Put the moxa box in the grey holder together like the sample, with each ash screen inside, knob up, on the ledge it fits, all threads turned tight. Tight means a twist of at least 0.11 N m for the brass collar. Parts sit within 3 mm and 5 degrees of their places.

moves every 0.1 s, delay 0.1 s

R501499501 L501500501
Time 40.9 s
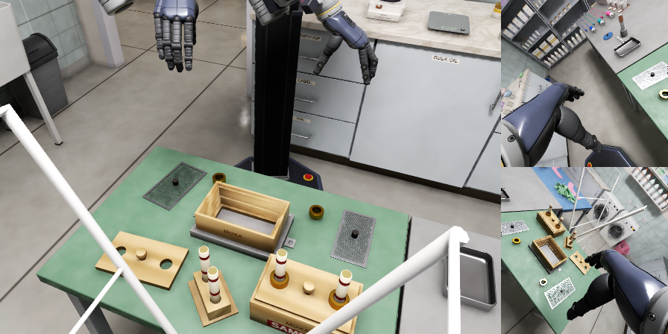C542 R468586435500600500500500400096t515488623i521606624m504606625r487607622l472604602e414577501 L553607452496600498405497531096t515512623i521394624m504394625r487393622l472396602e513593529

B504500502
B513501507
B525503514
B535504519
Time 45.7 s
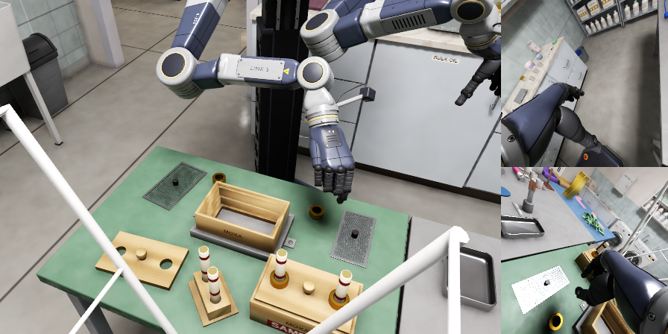C542 R547642384505599487517486402006t516531623i516560624m506543574r490540565l478539559e466603443 L625607428498600496406497466096t515512623i521394624m504394625r487393622l472396602e542589462

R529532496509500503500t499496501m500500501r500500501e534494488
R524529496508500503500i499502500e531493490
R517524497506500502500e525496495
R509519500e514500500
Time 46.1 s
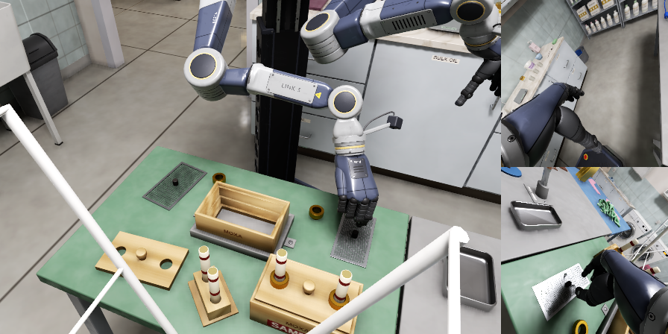C542 R558656383500600499517499401012t515527624i515566625m506543575r490540566l478540559e479601439 L625607428498600496406497466096t515512623i521394624m504394625r487393622l472396602e542589462

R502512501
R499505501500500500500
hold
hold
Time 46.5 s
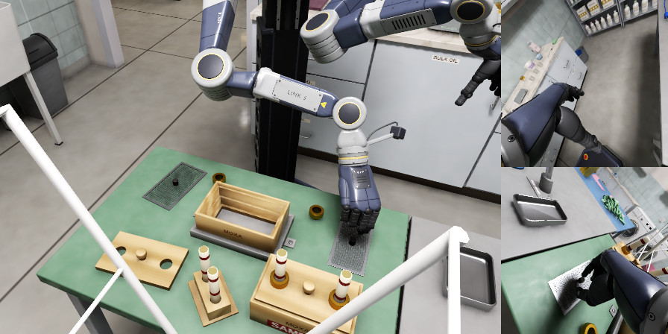C542 R558659383500600500517500402012t515527624i515566625m506543575r490540566l478540559e480602440 L624607428498600496406497466096t515512623i521394624m504394625r487393622l472396602e542589463

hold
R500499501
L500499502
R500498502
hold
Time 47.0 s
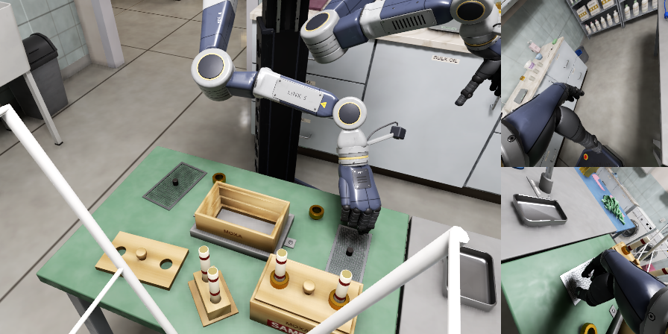C542 R558659383500600500517500401012t515527624i515566625m506543575r490540566l478540559e480601439 L625607428498600496406497466096t515512623i521394624m504394625r487393622l472396602e542589463

hold
hold
R497499494
R493498486
R490498480
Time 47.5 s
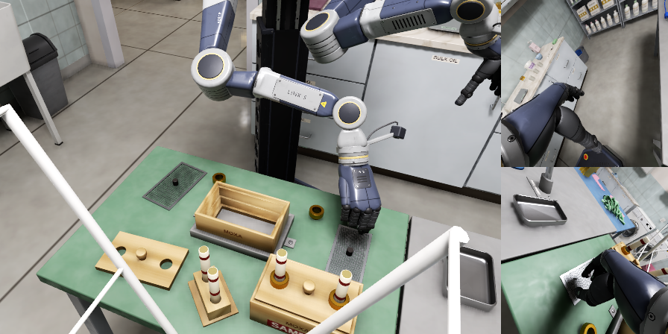C542 R558659382500600500517500402012t515527624i515566625m506543575r490540566l478540559e480601439 L625607428498600496406497466096t515512623i521394624m504394625r487393622l472396602e542589463

R489499477500499499500
R491501481
R493501487
R497500494
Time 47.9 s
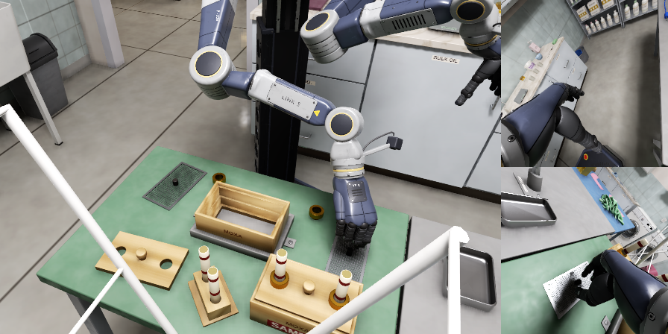C542 R554659372500600501518500402012t515527624i515566625m506543575r490540566l478540559e480599438 L625607428498600496406497466096t515512623i521394624m504394625r487393622l472396602e542589463

hold
hold
hold
R499508502
